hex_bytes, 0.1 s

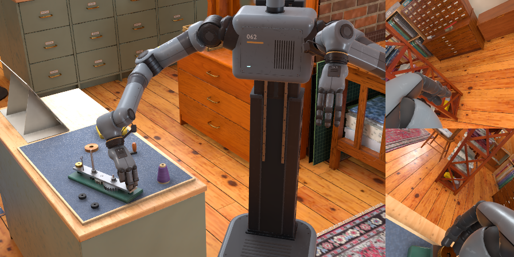R -252 1025 1607, 0 100 0, 47 0 -88, 16, tips 14 31 123, 25 63 124, 6 64 124, -14 43 56. L 351 659 1374, 1 100 0, 28 0 96, 96, tips 17 13 122, 29 -106 123, 6 -107 125, -18 -107 121. Base. Camera 1094, -1 45 89, 100 3 0

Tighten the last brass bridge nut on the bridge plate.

80080080080580B862FCB800800800800800800800800800800800800800800800800800800000800800800800800800800800800800800800800800800
